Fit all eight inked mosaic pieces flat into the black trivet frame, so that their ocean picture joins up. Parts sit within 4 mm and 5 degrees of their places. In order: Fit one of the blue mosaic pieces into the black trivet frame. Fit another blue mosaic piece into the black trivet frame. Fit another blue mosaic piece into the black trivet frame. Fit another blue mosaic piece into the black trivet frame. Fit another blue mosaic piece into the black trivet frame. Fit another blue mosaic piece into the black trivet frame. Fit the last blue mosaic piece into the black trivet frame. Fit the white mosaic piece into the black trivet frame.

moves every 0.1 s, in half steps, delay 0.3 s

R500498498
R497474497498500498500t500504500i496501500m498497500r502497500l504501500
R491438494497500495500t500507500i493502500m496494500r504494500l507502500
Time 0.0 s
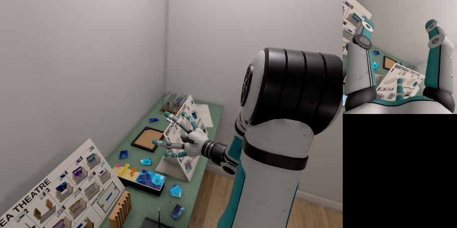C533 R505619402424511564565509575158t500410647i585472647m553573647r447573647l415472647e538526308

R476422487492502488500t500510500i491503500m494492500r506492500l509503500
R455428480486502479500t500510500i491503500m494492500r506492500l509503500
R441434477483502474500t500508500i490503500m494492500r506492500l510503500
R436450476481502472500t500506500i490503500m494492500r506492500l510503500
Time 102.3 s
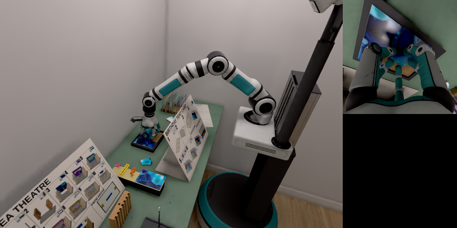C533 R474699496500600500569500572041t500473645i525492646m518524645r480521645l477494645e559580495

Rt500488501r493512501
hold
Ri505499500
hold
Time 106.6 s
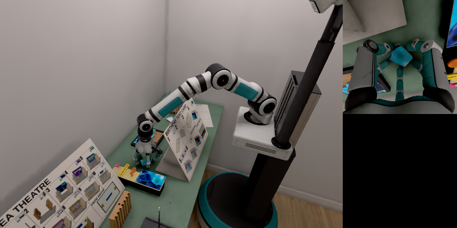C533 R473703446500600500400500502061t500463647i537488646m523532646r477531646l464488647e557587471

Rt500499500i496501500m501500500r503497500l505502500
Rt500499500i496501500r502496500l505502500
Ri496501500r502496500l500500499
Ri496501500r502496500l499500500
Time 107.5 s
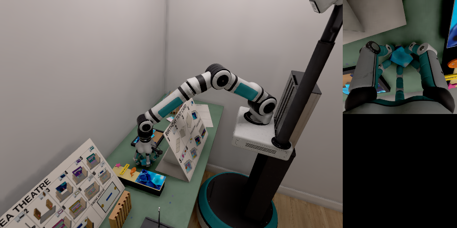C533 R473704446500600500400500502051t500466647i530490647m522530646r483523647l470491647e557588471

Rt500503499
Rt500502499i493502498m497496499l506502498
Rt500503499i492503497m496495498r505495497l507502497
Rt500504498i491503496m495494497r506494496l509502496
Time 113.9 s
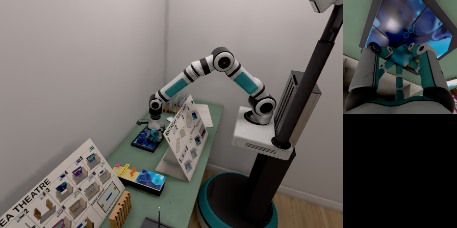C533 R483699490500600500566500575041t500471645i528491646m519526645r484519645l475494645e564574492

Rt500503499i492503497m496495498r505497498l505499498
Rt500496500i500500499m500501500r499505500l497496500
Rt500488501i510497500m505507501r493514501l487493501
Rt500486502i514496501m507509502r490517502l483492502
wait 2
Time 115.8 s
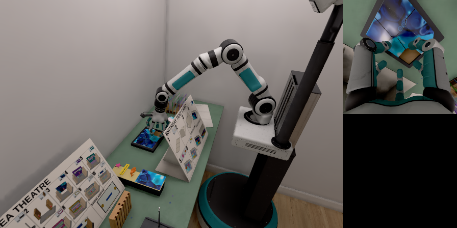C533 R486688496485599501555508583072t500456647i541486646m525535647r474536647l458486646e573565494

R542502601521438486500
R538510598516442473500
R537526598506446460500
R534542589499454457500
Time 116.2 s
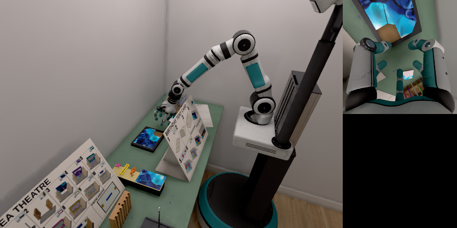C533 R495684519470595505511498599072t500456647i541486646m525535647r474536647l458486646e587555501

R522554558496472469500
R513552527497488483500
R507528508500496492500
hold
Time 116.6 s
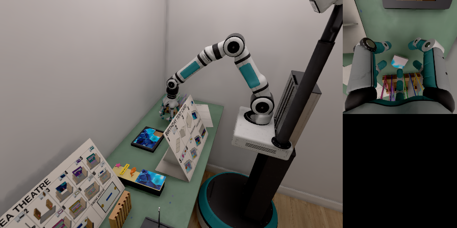C533 R503691538495600501473498596072t500456647i541486646m525535647r474536647l458486646e581561510

R502498500
hold
hold
hold
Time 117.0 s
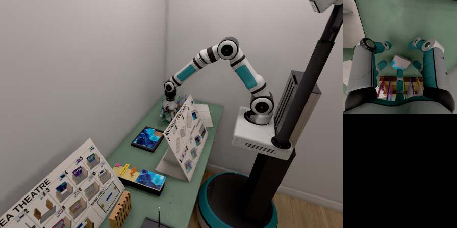C533 R504697540500600500470500595072t500456647i541486646m525535647r474536647l458486646e575566514

hold
R500508498
R500518498
R500522500
R502518502
R502516500
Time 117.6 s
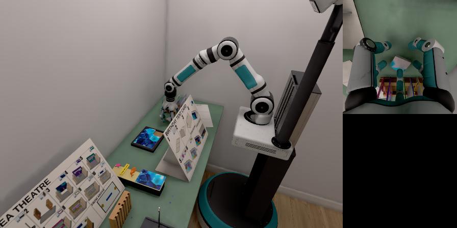C533 R504698539500600500470500596072t500456647i541486646m525535647r474536647l458486646e575566514

R502512498
R498506489
R496504479
R496504472r502499500
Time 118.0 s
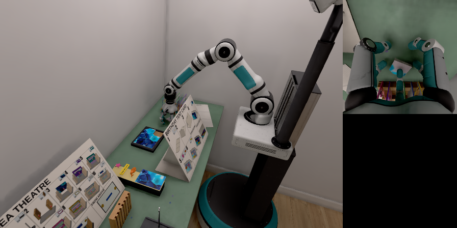C533 R503702539500600500471500596072t500456647i541486646m525535647r474535646l458486646e573569515

R496504471r503497500
R494504468
R494504468r503496501
R496504472r503495501
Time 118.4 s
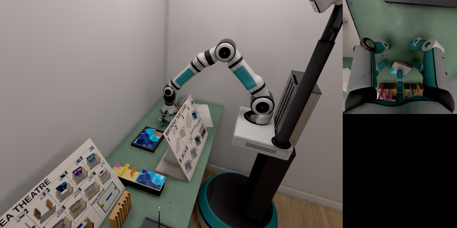C533 R502702535500600501471499596074t500456647i541486646m525535647r473538646l458486646e572569513

R497502475
R499500485r504494500
R501494494
R502484498
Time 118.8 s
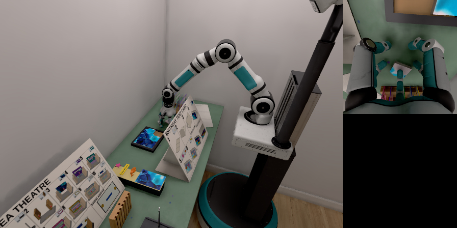C533 R501702529500600502470499596074t500456647i541486646m525535647r473538647l458486646e571569510

R502476500r500499500
R504482501r498502500
hold
hold
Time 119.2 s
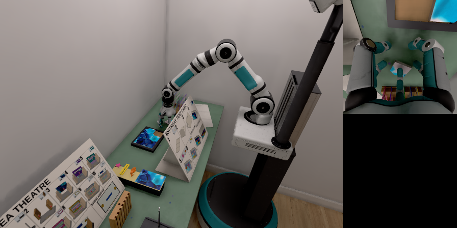C533 R500700528500600501470500596070t500456647i541486646m525535647r476533647l458486646e572568509

hold
R506476511503500513500t500497500i503499500m502502500r498503500l497499500
R513456525505498524500
R522466550505496513500
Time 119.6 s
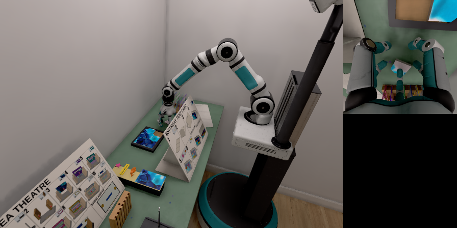C533 R500699528500600500470500596071t500456647i541486646m525535647r475535647l458486646e573567509

R527496567501494496500
R522522558497494487500
R515530536495496485500
R509520514496500489500
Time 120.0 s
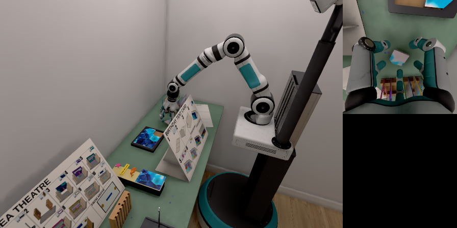C533 R503693535491600503469494595077t500453647i544486646m527537647r473537647l456486646e580561509

R505506503499500496500
hold
hold
hold
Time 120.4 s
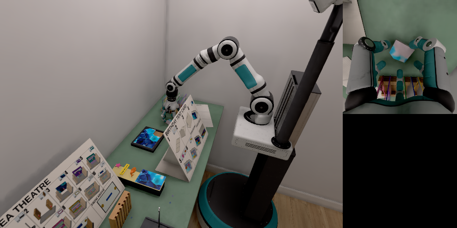C533 R506698542500600500467500594077t500453647i544485646m527537647r473538647l456486646e576566515

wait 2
R500506498t500504500i497501500m498497500r503497500l503501500
R499516496t500505500i496502500m497496500r503495500l505501500
R498520498t500505500i496502500m497496500r503495500
R500518500t500505500i496502500m497496500r503495500l504502500
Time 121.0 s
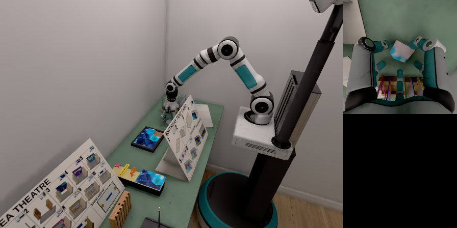C533 R506699542500600500466500594077t500453647i544485646m527537647r473538647l456486646e576566515

R502512500t500505500i496501500m497496500r504495500l504502500
R502508500t500505500i495501500m497496500r504495500l504502500
Rt500505500i496501500m497496500r504495500l504501500
Rt500505500i496501500m497496500r504495500l504501500
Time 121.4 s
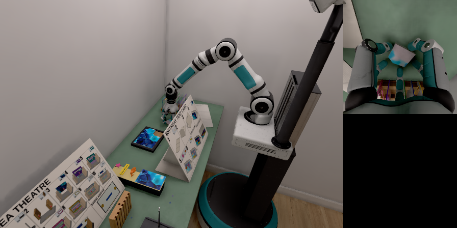C533 R505703541500600500466500594064t500460647i539488646m524533647r477532647l461487646e574568515

Rt500501500i496501500m500499500r501499499l504501500
Rt500500499i496501500r500500499l504501500
Ri496501500l504501500
Ri496502500l504501500
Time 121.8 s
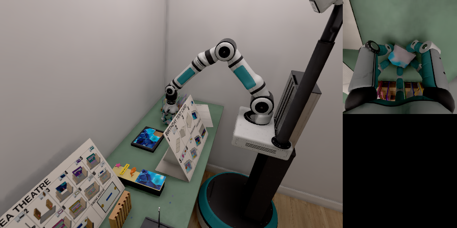C533 R505704541500600500466500594055t500464647i534489646m521529647r480528648l466489646e573569515

Ri501500500l504501500
Ri499501499m498498499r501499499l501500499
Rt500504499i494502498m495494498r504494498l505502498
Rt500505499i491503497m494492497r505493497l507502497
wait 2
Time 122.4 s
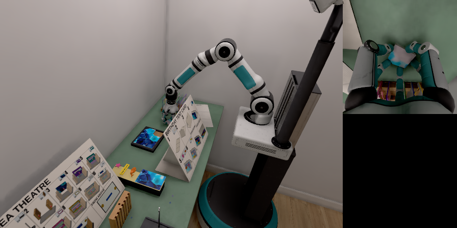C533 R505704541500600500466500594056t500464646i532490646m522529647r479528646l470490646e573569515

R504502501t500502499i494502498r504496498l505502498
Rt500503499i493503498m496494498r505495498l506502498
Rt500503499i492503497m495493497r506494497l508503497
Rt500504499i490503497m494492497r507493497l509503497
Ri490504496m494492496
hold
Rl509503496
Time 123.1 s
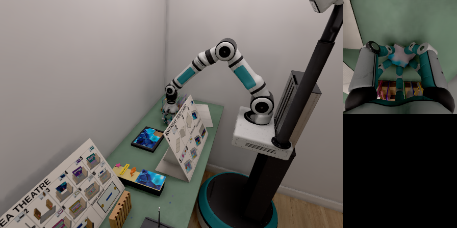C533 R505703541500600500466500594047t500469645i529490646m519526646r481524646l473491646e573568515

R504500501
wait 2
R502498500
R502496500
R502492500
R502486500
R502480500
R502474500
R502472500
R502474500
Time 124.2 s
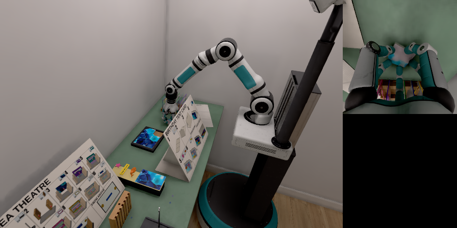C533 R505702541500600500466500594047t500469645i529490646m519526646r481524646l473491646e574568515

R504484501
hold
hold
hold
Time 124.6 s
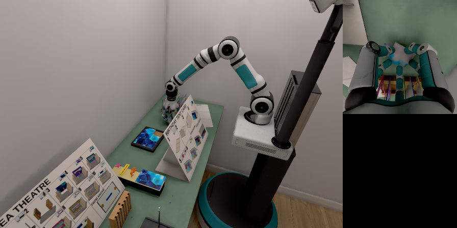C533 R505697541500600500466500594047t500469645i529490646m519526646r481524646l473491646e576565514

R497472497503484505500
R489446494506464511500
R478442489509444516500
R468458485512430519500
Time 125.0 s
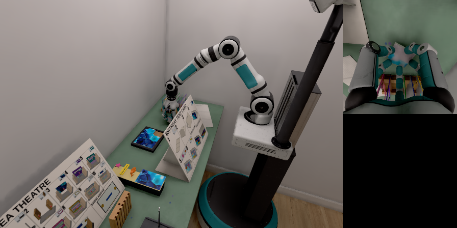C533 R505696541500600500465500594047t500469645i529490646m519526646r481524646l473491646e577565514

R461474482516422520500
R461484482521422519500
R465492482523422515500
R465494482524422513500
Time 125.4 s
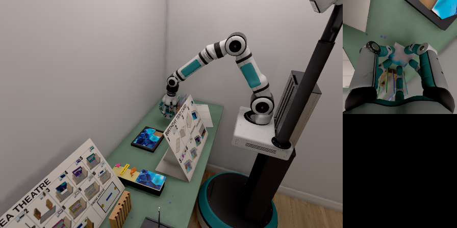C533 R499685538486599505429486569047t500469645i529490646m519526646r481524646l473491646e583560510

R466496485525420509500
R469498483525420505500
R469498481526422501500
R470496479527422500500
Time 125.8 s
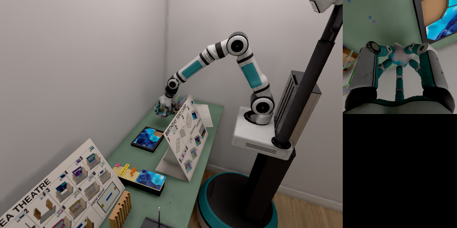C533 R490684534471595509406470515047t500469645i529490646m519526646r481524646l473491646e584558507

R472496476527422498500
R475498472526422495500
R480498469526422495500
R487498467526422493500
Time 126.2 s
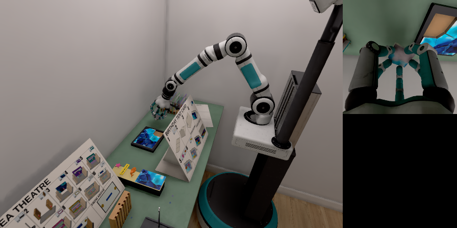C533 R483684530466593509415473454047t500469645i529490646m519526646r481524646l473491646e581560506

R496496462524420491500
R504496462521420486500
R510496461520422482500
R516498463517422479500
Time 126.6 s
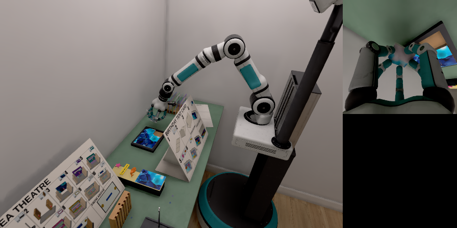C533 R479684523466594507455490411047t500469645i529490646m519526646r481524646l473491646e579561504

R520500461513422476500
R523506460512422474500
R523518458508422473500
R521532459503428474500
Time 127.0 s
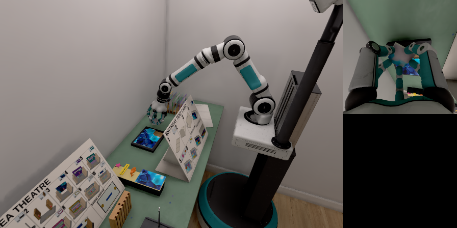C533 R481684514477597503512506401047t500469645i529490646m519526646r481524646l473491645e577562501

R516546471500448480500
R510550484499472487500
R505532495499488494500
hold
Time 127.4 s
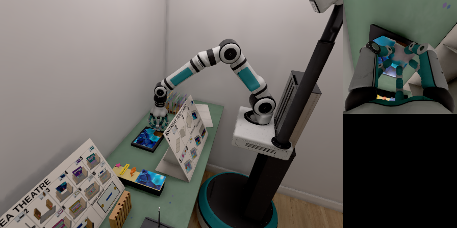C533 R486689505495600500563503422047t500469645i529490646m519526646r481524646l473491645e572566499

R504498501
hold
hold
hold
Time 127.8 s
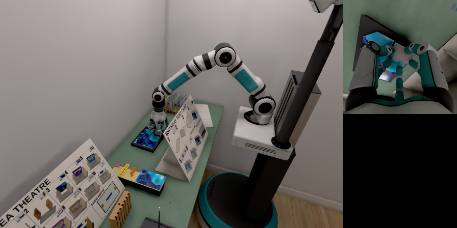C533 R487695504500600500569500428047t500469645i529490646m519526646r481524646l473491645e568570498

hold
R503502503
R503508503
R504510501
R502510500
R498506500
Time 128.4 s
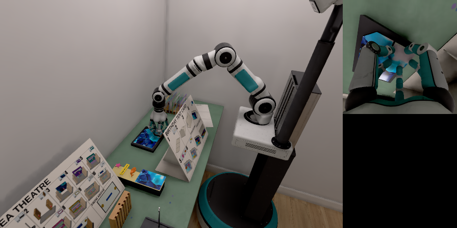C533 R487696504500600500569500428047t500469645i529490646m519526646r481524646l473491645e568570498

R492500498
R495498497
hold
R502500500
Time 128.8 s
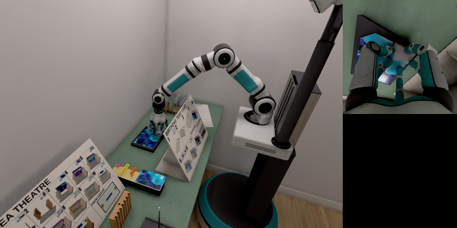C533 R486698504500600500569500428047t500469645i529490646m519526646r481524646l473491645e566571498

R504504501
hold
R503500503
hold
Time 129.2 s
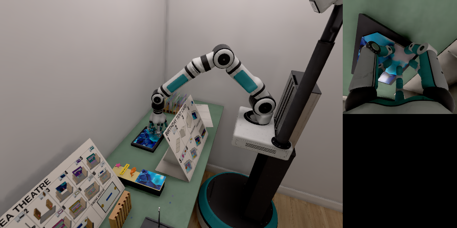C533 R486699503500600500569500428047t500469645i529490646m519526646r481524646l473491645e566572498

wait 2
Rt500502499i492503497m496494497r505495497l506503497
Rt500495500i502500499m501501499r500503499l497499499
Rt500487501i513496501m507510501r493511501l486496501
Rt500484501i517495500m509513501r491515501l482495501
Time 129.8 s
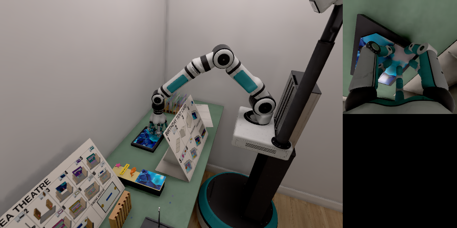C533 R486699503500600500569500428047t500469645i529490646m519526646r481524646l473491645e566572498

Rt500489501i514496501
hold
hold
hold
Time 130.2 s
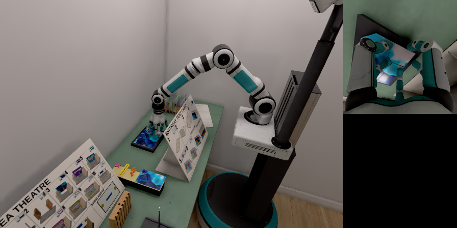C533 R486699503500600500569500428071t500455646i541487646m525535646r475535646l460487646e566572498

hold
R502496500
R502492500
R502488500
R504472501500500508500
R506450501503500525500
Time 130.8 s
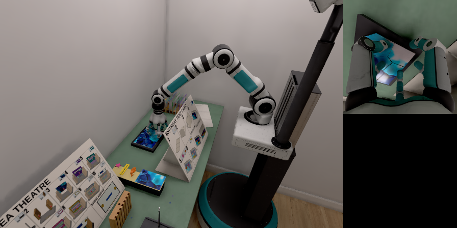C533 R486699503500600500569500428079t500453646i545486647m528538646r472539646l455486646e566572498

R508426502504500540500
R510408500504500548500
R506396501502500539500
R504392501501500516500
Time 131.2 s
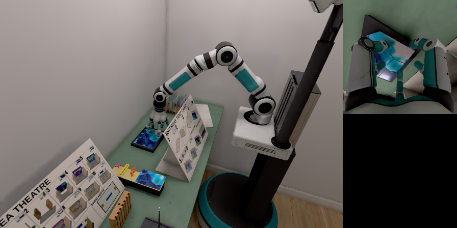C533 R486693504491600501569506428079t500453646i545486647m528538646r472539646l455486646e571567498

R500404502500500500500
R500428500499500494500
R502454500
hold
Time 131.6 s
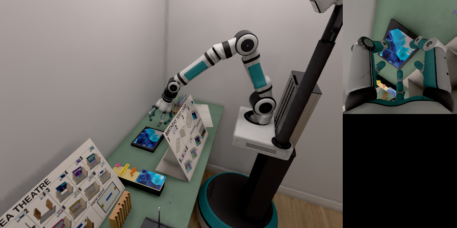C533 R486672504466594502565525428079t500453646i545486647m528538646r472539646l455486646e590554496

hold
R502498502
hold
hold
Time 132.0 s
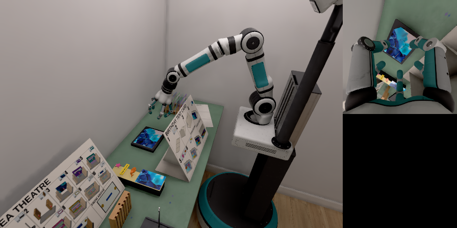C533 R486662503469595502566523428079t500453646i545486647m528538646r472539646l455486646e594552496

hold
hold
hold
hold
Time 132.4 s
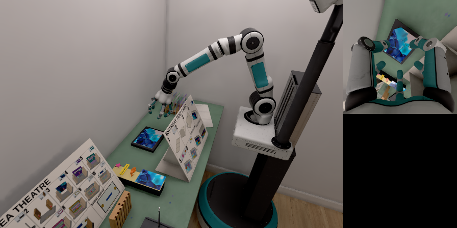C533 R486662504469595502566523428079t500453646i545486647m528538646r472539646l455486646e594552496

hold
hold
hold
hold
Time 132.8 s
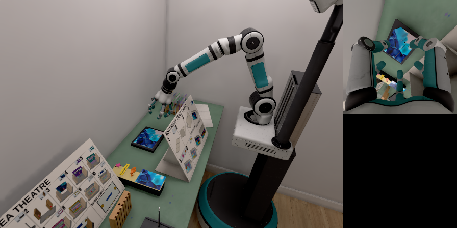C533 R486662504469595502566523428079t500453646i545486647m528538646r472539646l455486646e594552496

hold
hold
hold
hold
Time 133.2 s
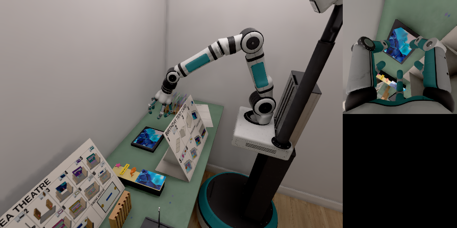C533 R486662504469595502566523428079t500453646i545486647m528538646r472539646l455486646e594552496

done
